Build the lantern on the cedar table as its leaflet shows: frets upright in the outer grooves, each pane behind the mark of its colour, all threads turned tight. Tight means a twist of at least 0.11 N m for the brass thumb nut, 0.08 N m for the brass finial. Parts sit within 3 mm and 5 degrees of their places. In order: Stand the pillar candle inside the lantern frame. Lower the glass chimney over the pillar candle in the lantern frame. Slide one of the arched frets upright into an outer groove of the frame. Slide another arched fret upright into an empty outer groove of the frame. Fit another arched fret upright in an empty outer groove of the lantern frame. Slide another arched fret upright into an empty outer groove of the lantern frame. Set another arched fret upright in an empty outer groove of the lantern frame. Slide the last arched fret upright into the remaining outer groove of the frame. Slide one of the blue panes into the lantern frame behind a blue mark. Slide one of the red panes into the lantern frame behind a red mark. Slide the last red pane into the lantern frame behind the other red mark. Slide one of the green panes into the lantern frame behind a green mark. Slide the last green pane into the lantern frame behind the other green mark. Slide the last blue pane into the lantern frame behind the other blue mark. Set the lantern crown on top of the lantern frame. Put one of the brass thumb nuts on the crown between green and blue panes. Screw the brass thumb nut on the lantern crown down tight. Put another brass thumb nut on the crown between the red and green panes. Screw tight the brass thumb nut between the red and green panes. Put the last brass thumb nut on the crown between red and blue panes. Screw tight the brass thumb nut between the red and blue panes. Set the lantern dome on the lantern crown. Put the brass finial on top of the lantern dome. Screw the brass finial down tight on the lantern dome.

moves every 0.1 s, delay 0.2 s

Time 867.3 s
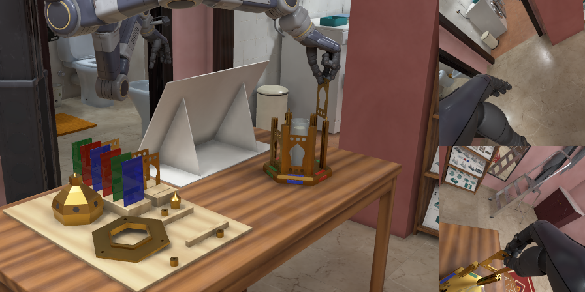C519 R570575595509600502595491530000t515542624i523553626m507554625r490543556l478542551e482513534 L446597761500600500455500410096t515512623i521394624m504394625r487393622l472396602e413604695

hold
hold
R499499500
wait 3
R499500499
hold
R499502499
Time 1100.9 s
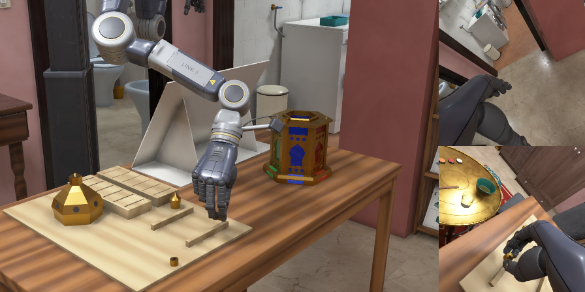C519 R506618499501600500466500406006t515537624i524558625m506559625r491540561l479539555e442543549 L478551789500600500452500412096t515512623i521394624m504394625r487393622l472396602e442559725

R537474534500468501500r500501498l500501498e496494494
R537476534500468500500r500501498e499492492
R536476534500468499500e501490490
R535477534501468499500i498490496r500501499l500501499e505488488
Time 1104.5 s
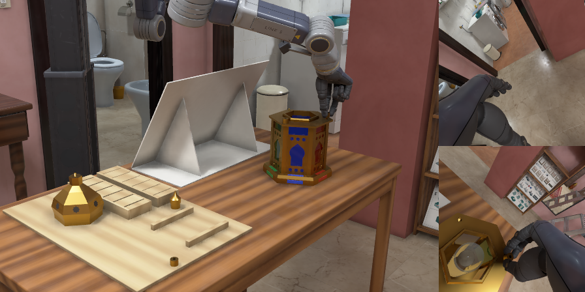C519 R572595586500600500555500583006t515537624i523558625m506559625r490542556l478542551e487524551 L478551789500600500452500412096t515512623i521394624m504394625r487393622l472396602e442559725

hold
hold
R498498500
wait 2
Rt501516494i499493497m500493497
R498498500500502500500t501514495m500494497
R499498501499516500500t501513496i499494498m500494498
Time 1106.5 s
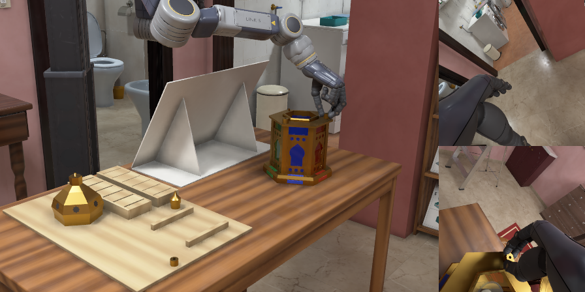C519 R572595586500600500591500459007t514536625i524557625m507559625r489543556l478542551e482536558 L478551789500600500452500412096t515512623i521394624m504394625r487393622l472396602e442559724

R500498499499558500500e542488548
R500498499499556500500
R499498499500549500500
R499498500500541501500
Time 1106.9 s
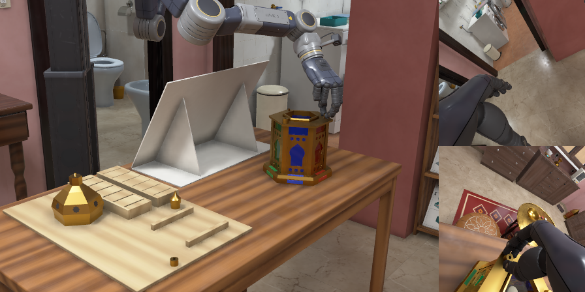C519 R573595586501600500528500404007t514536625i524556625m507559625r489543556l478542551e498533578 L478551789500600500452500412096t515512623i521394624m504394625r487393622l472396602e442559724

R498498500500530501500t504512496i499498499m499495498
R498497500500515501500
hold
Ri499495498
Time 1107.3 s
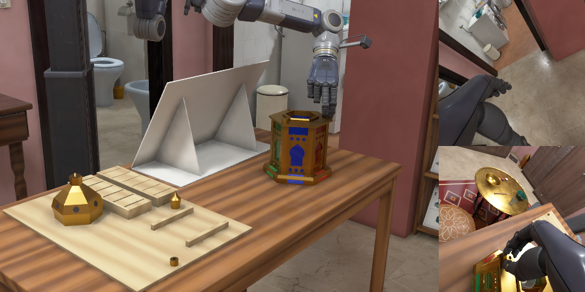C519 R573595586500600500475500403007t514537625i524557625m506559625r489543556l478542551e506525592 L478551789500600500452500412096t515512623i521394624m504394625r487393622l472396602e442559724

R497498499
hold
hold
Rt502506498i500497499m500497499
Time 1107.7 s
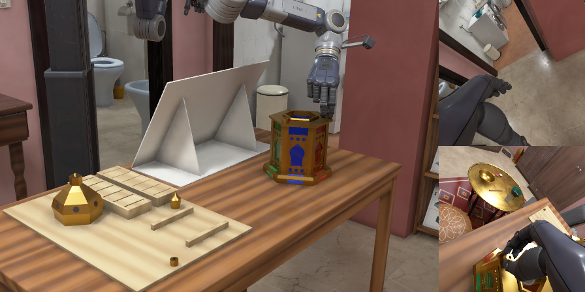C519 R573595586500600500474500403007t515537624i524558625m506559625r489543556l478542551e506525592 L478551789500600500452500412096t515512623i521394624m504394625r487393622l472396602e442559724

R498497500500498500500t500501500i500499500m500499500
R498495499500492500500t500499500i500501500m500502500
R498494499500484500500t500497500i499503500m500503500
R498494499500471500500t500496500i500504500m500504500e483515466
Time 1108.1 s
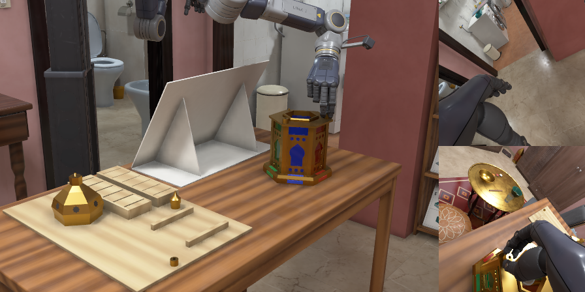C519 R573595586500600500477499403008t515536625i524558625m506560626r489543556l478542551e505526590 L478551789500600500452500412096t515512623i521394624m504394625r487393622l472396602e442559724

R498496499500460500500t500495500i500503500m500503500r500499501l500499501
R497499500501453501500t500497500i500502500m500501500r500499502l501497503
R498499500501448501500r500498506l501498505e466513457
R498499500500446500500r500499504l501499503
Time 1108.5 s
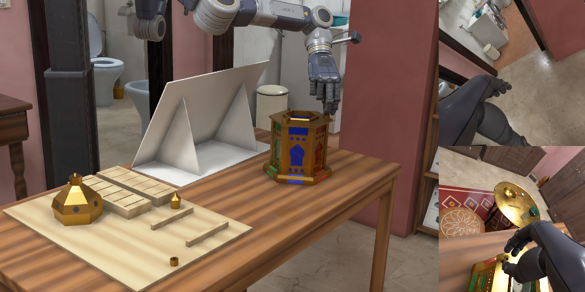C519 R573593586500600499525499403016t515531625i524562625m506564626r490542556l478542551e495534573 L478551789500600500452500412096t515512623i521394624m504394625r487393622l472396602e442559724

R498500500500446500500l500501504e466502460
R498500500501447500500r501498503l500499504
R499499499501448500500r501498503e478489467
R499499499501452500500r500499503l501499503
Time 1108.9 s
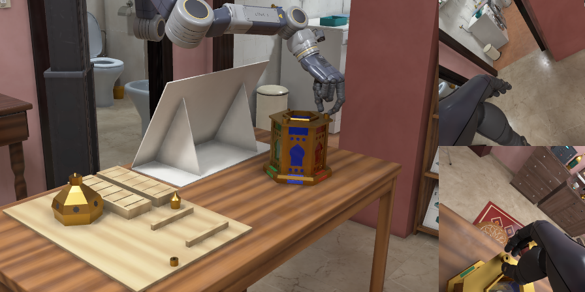C519 R572593586499600499587500451017t515531625i524562625m506563626r490541561l478540556e481535556 L478551789500600500452500412096t515512623i521394624m504394625r487393622l472396602e442559724

R500499499501459500500
R500499499501464500500r500501501
R500499499501466500500r500501501
R500499498501467500500r500501501e511482495
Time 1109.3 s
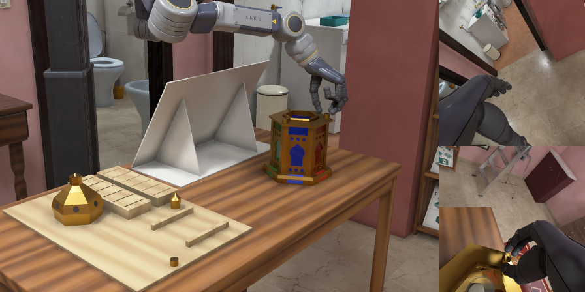C519 R572593587499600499599501516017t515531625i524562625m506563626r490539564l479539560e477528546 L478551789500600500452500412096t515512623i521394624m504394625r487393622l472396602e442559725

R501498498501468500500r500500501
R501498498501467500500
R500500500501463500500
R500501500500459500500
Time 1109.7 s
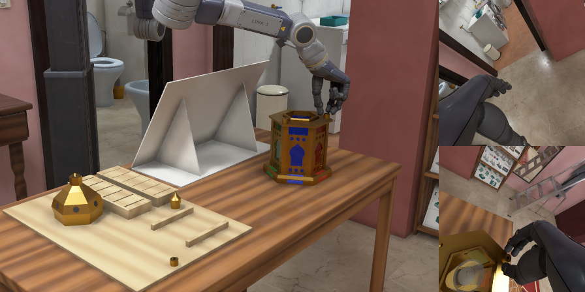C519 R572593586499600499579501561017t515531625i524562625m506563626r490540566l479539560e482524547 L478551789500600500452500412096t515512623i521394624m504394625r487393622l472396602e442559724

R500502501500460500500
R500503501500467500500
R499503501500477500500
R499501500500488499500
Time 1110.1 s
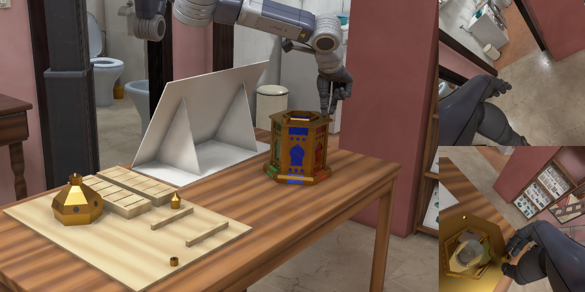C519 R572594586499600500533501594017t515531625i524562625m506563626r490540566l479539560e495522558 L478551789500600500452500412096t515512623i521394624m504394625r487393622l472396602e442559724

hold
R498499499500500500500
hold
hold
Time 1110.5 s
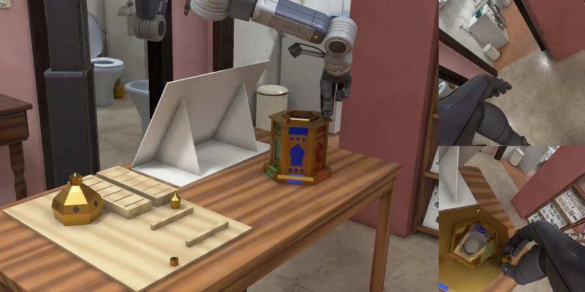C519 R572595586500600500518500598017t515531625i524562625m506563626r490540566l479539560e499521562 L478551789500600500452500412096t515512623i521394624m504394625r487393622l472396602e442559724

hold
hold
hold
R498500499
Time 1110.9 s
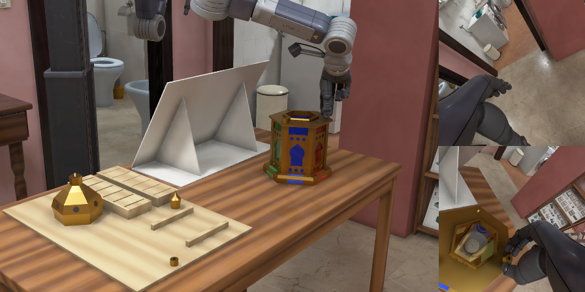C519 R572595586500600500518500598017t515531625i524562625m506563626r490540566l479539560e499520562 L478551789500600500452500412096t515512623i521394624m504394625r487393622l472396602e442559724

hold
hold
hold
Rt500506500i500496501m501494500
hold
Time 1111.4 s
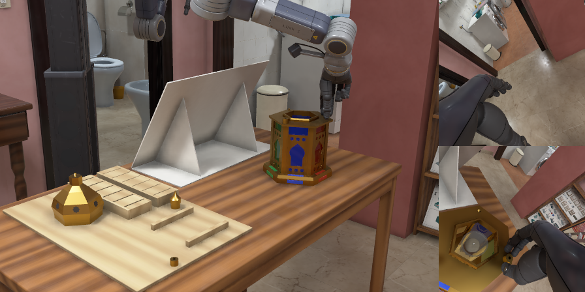C519 R572595586500600500518500598017t515531625i524562625m506563626r490540566l479539560e499521562 L478551789500600500452500412096t515512623i521394624m504394625r487393622l472396602e442559724

Ri500495500m500494499
Rt500500499i500493499m500498499
Rt500500499i500493499
Rt500504499i500498499m500498499
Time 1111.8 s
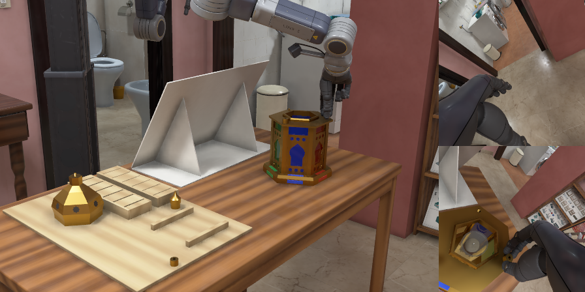C519 R572595586500600500518500598009t515534625i524558626m506559626r490540566l479539560e499521562 L478551789500600500452500412096t515512623i521394624m504394625r487393622l472396602e442559724

Rt501510498i499499499m500496498r500500499l500500499
Rt501512497i499498499m500495498r500500497l501500497
R499499500500505500500i499497499
R499500500500519500500i499495498r500500497e481506479
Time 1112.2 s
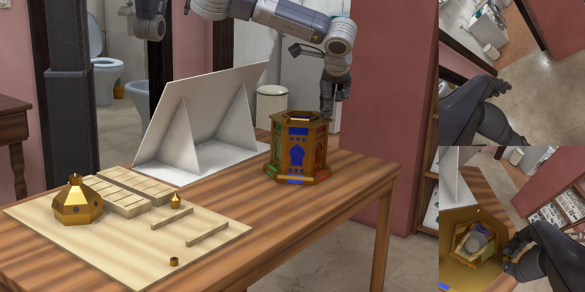C519 R572595586500600500519500598008t515535625i524557626m507559626r490540565l479539559e499521562 L478551789500600500452500412096t515512623i521394624m504394625r487393622l472396602e442559724

R499500500500531500500r500500497l500500497
R498499500500537499500
R499499500500538499500m499495498r500500497
R499500501500537499500t502510497r500500497l501501498e479499481
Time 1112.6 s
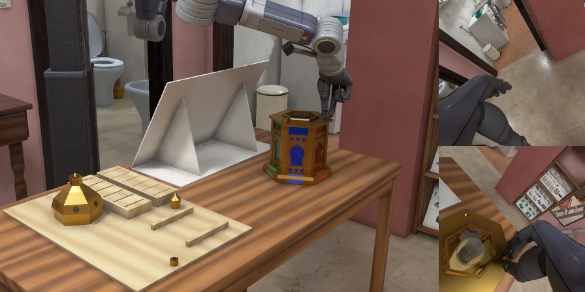C519 R572595586499600499555501583007t515536624i524557625m507558626r491540561l479539555e487524552 L478551789500600500452500412096t515512623i521394624m504394625r487393622l472396602e442559724

R499500501500536500500t502511497i499494498m499494497l501501498e485499487
R499499501501535500500t502512496m500494497r499501498l500501498e485511498
R499499501501535500500i498494498l500501498e486519506
R499499501500536500500
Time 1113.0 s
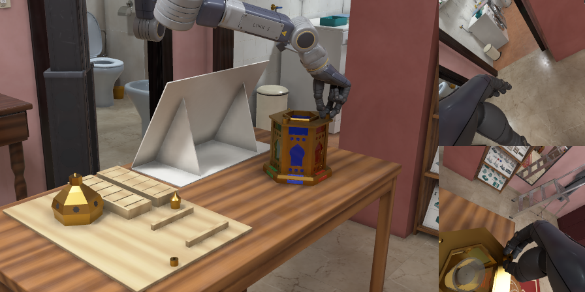C519 R572595586499600499590501543006t514536624i524556625m506558625r491540558l479540553e479526546 L478551789500600500452500412096t515512623i521394624m504394625r487393622l472396602e442559725

R499499501500538499500r500501499l500501499
R500499501500539499500
R500499501500544500500
R500499500499552500500t503512496r500502499l500501499e523512533
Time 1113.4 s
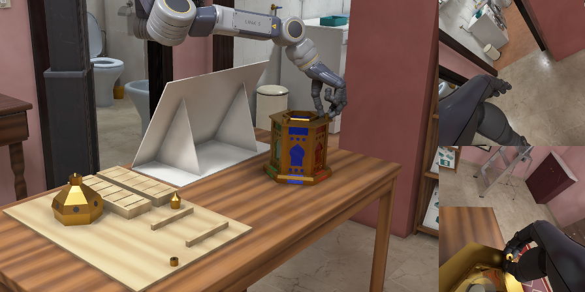C519 R572595586500600500599500490007t514536624i523556625m507558625r490541557l478541552e476535552 L478551789500600500452500412096t515512623i521394624m504394625r487393622l472396602e442559724

R500499500499558500500
R500499500499560500500e540495542
R500499500500558500500
R500498499500555500500
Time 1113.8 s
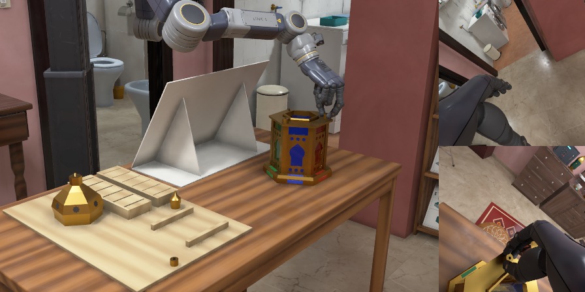C519 R573595586500600500560500420007t514535624i523556625m507558625r490543556l478542551e488538567 L478551789500600500452500412096t515512623i521394624m504394625r487393622l472396602e442559725

R499498500500551501500
R499498500499543501500t505513497i499496499
R499498500500534501500
R498498501500520501500
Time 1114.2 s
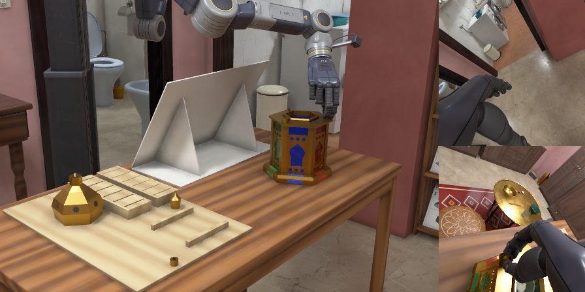C519 R573595586500600500491500400007t514535624i523555625m507558625r490543556l478542551e502530587 L478551789500600500452500412096t515512623i521394624m504394625r487393622l472396602e442559725

hold
hold
Ri499494497m499493497
Rt502506499i500497499m500497499
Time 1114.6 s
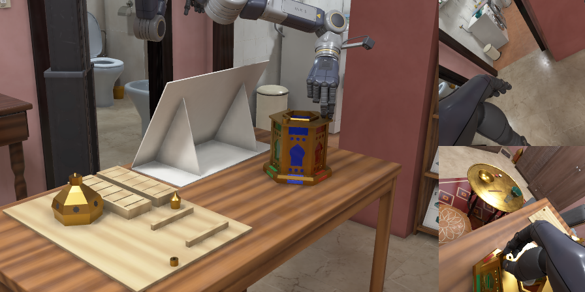C519 R573595586500600499474499404007t515536625i523557626m507559626r490543556l478542551e506526593 L478551789500600500452500412096t515512623i521394624m504394625r487393622l472396602e442559725

R499498500501498500500t499500500i500501500m500501500
R499496500501492500500t500498500i500502500m500502500
R498494500500483501500t500497500i499503500m500503500e490510478
R498494499500471501500t501496499i499504500m500503499
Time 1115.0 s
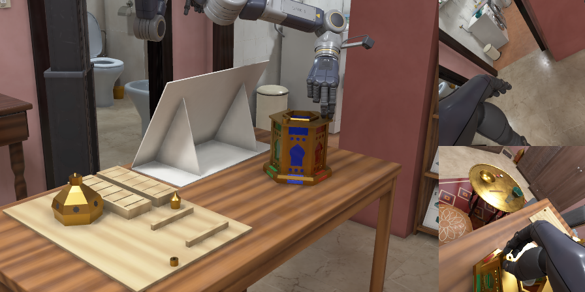C519 R573595586501600499479500402010t514535625i524558626m506561626r490543556l478542551e505527590 L478551789500600500452500412096t515512623i521394624m504394625r487393622l472396602e442559725

R497497499501462501500t501496499i500505500m500503499r500499502l500499502
R496498500501455501500m500501500r500499504l500499503
R497499500500449501500t500499500r500497505l501498506e466514459
R498499500500446500500m500499500r500499506l500499503
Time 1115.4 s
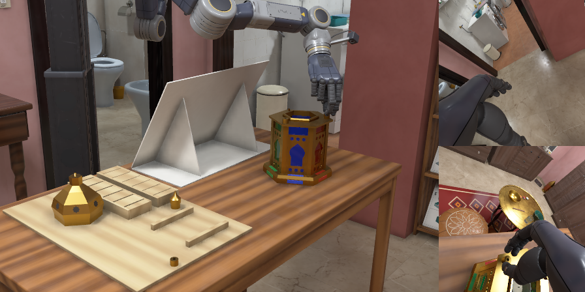C519 R573593586500600500532500405018t515531624i523563626m506564625r490542558l478541552e494535575 L478551789500600500452500412096t515512623i521394624m504394625r487393622l472396602e442559725

R498500500500446500500e465505461
R498500501501447500500i500499500r500501504l500500502
R499499500501448500500r500500502e477491468
R499499499501451500500r500500502
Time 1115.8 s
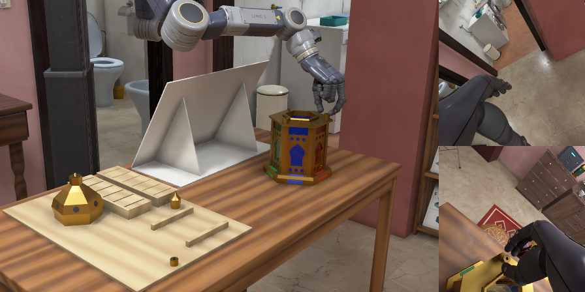C519 R572593586499600499591501458018t515530624i523563626m506563625r490541564l478540556e480538558 L478551789500600500452500412096t515512623i521394624m504394625r487393622l472396602e442559725

R499499498501458500500r500499501l500500502
R500499498501463500500
R500499498501465500500
R500499498501466500500l501499501e513481493
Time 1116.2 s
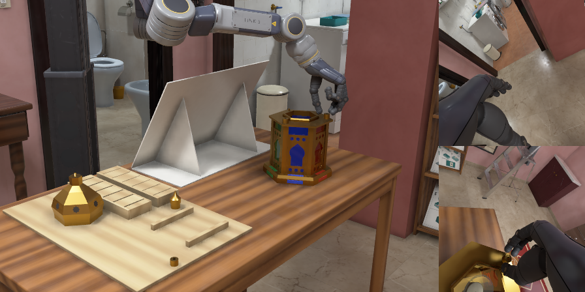C519 R572593586499600499598501522017t515530624i523562626m506563625r490540566l478540559e476531548 L478551789500600500452500412096t515512623i521394624m504394625r487393622l472396602e442559724

R501498499500466500500
R501498499500466500500
R500499500501462501500
R500500500501459501500
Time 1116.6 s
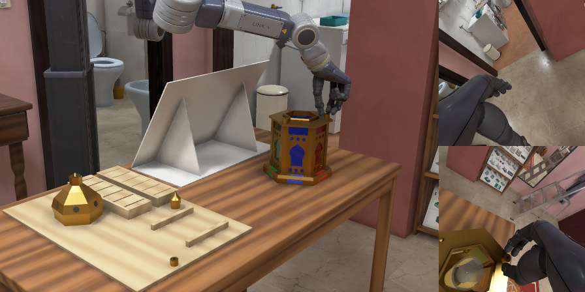C519 R572593586499600499574501567017t515530624i523562626m506563625r490540566l479539560e482526548 L478551789500600500452500412096t515512623i521394624m504394625r487393622l472396602e442559724

R500502501501461500500
R500504501501468499500
R499503501500477499500
hold
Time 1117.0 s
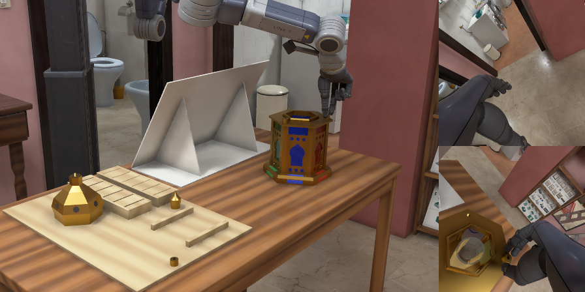C519 R572595586499600500528500596017t515530624i523562626m506563625r490540566l479539560e495522559 L478551789500600500452500412096t515512623i521394624m504394625r487393622l472396602e442559724

hold
R498499499500500500500
hold
hold
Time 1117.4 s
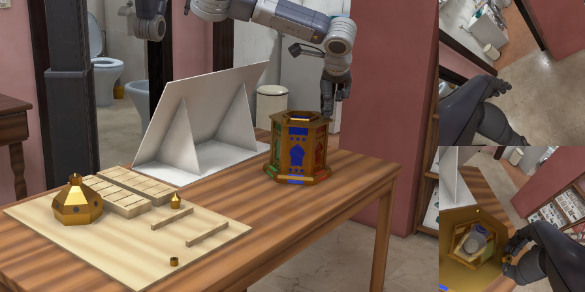C519 R572595586500600500518500598017t515530624i523562626m506563625r490540566l479539560e498521562 L478551789500600500452500412096t515512623i521394624m504394625r487393622l472396602e442559724

Rt500505500i500495500m500495500
hold
Ri500494500m500495500
Rt500499500i500494500m500495500
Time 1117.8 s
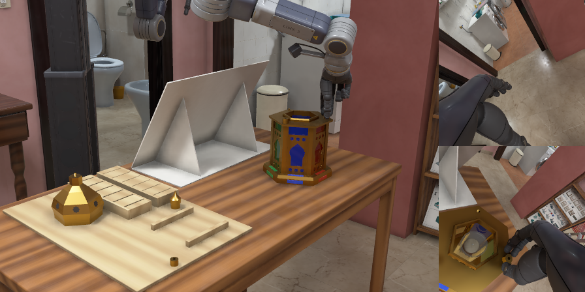C519 R572595586500600500518500598012t515533625i524559626m506560625r490540566l479539560e499521563 L478551789500600500452500412096t515512623i521394624m504394625r487393622l472396602e442559724

Ri500494500m500495500
Rt500503499i500498499m500499499
Rt501509498i499498498m500499498r500500499l500500499
Rt501514496i499497498m500498498r500500497l500500497
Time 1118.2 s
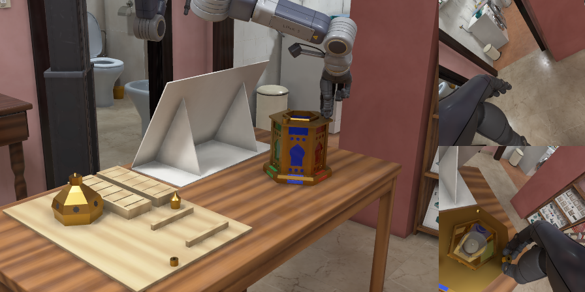C519 R573595586500600500518500598009t515531625i524555626m506556626r490540566l479539560e499521563 L478551789500600500452500412096t515512623i521394624m504394625r487393622l472396602e442559724

R498500499500507500500t501514496i499495498m500496498
R499500499500521500500i499494498m499495498r500500497l501500497e479508478
R499500500499532500500i498493498r500500497l501501498
R498500500500536499500t502511497l501501498
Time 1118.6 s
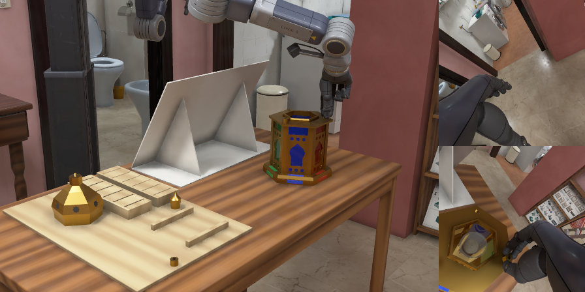C519 R573595586499600500532501595006t515535624i524556626m506557625r490540563l479539557e494523558 L478551789500600500452500412096t515512623i521394624m504394625r487393622l472396602e442559724

R499500500500537499500m500495498r500500497l500500498
R499500500500537500500r500500497l500500498
R499501501501537500500e481509492
R499501501501536500500r500501498l500501498e482518501
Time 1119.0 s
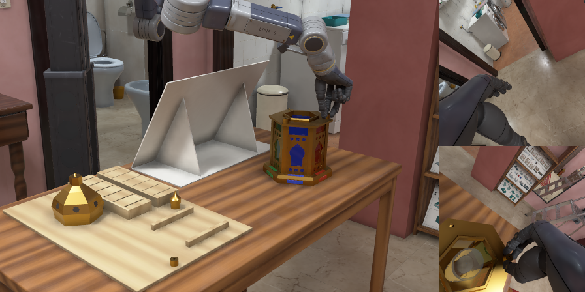C519 R572595586499600499577501564006t514535624i524556626m506557625r491540559l479540554e481527549 L478551789500600500452500412096t515512623i521394624m504394625r487393622l472396602e442558724

R499500501500535500500
R499500501500537500500
R499500501500539500500r499501499l500501499
R499500500500540500500
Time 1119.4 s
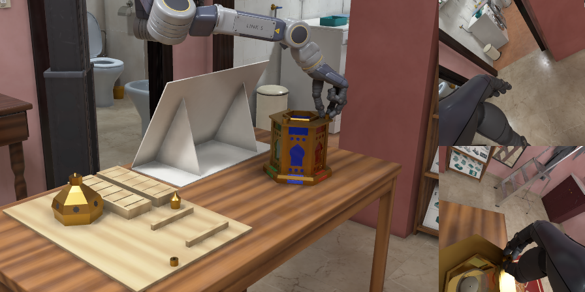C519 R572595586499600500599500516006t514535624i524556626m506557625r491541558l479541552e476534550 L478551789500600500452500412096t515512623i521394624m504394625r487393622l472396602e442559725

R499500500499545500500
R499500501499551500500r500501499e522509533
R500500500499556500500
R500500500499558500500e541492541
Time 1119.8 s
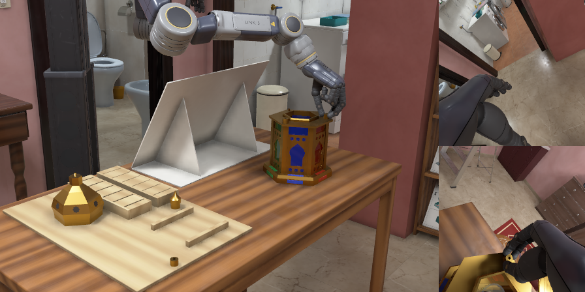C519 R572595586500600501587500451006t514535624i524556626m506557625r490541557l478542551e479541561 L478551789500600500452500412096t515512623i521394624m504394625r487393622l472396602e442559725

R499499500500558501500
R500499500500556501500
R500499500499550501500
R499499500499542500500t505512496i499495498r500501499
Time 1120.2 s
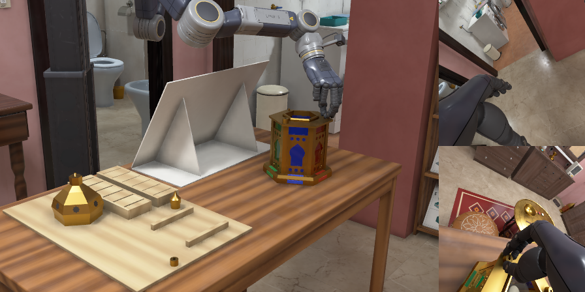C519 R573595586500600501521500402006t513534624i523555626m506557625r490542556l478542551e496536579 L478551789500600500452500412096t515512623i521394624m504394625r487393622l472396602e442559724

R499499501500533500500
R498499501501518501500
hold
hold
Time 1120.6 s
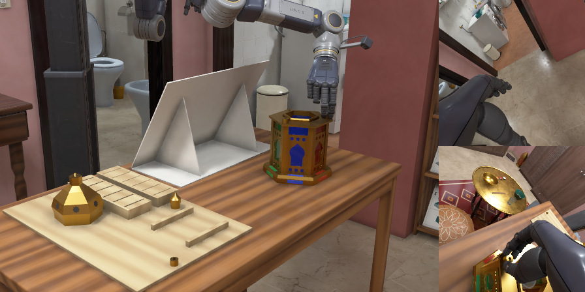C519 R573595586500600499474499403006t513535624i524555626m506557625r490543556l478542551e506527593 L478551790500600500452500412096t515512623i521394624m504394625r487393622l472396602e442559724

hold
Rt503507498i499496498m500496498
R499498501500498501500t501502500i500499500m500499500
R499496501500492501500t500499500i500501500m500501500
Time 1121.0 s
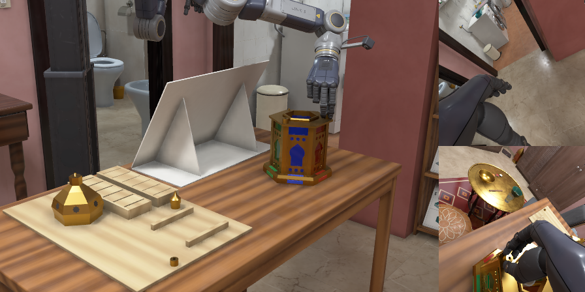C519 R573595586500600500474500403006t514535624i524556626m506557625r490543556l478542551e506527593 L478551789500600500452500412096t515512623i521394624m504394625r487393622l472396602e442559724

R499494500501484500500t500498500i500502500m500502500
R499494500501472501500t500496500i500503500m500503500e480517467
R497496500500461501500i500504500m500503499e476519461
R496499500500454501500t500498500i500506500r500499502l500499502
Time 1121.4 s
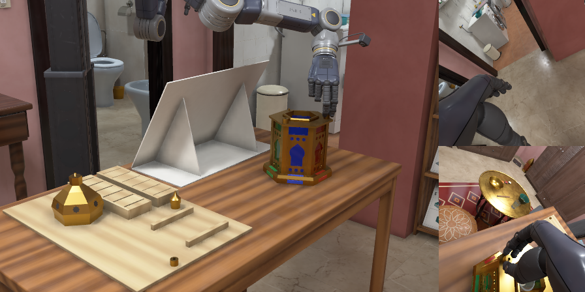C519 R573593586501600500498500400011t514533624i524558626m506560626r490543556l478542551e501532585 L478551789500600500452500412096t515512623i521394624m504394625r487393622l472396602e442559724

R497499500500449501500t501500500i500504500r500499504
R497499500500446501500r500498507l500498505
R498500501501446500500l500499503e464507463
R498500500501447500500t501500500r500499503
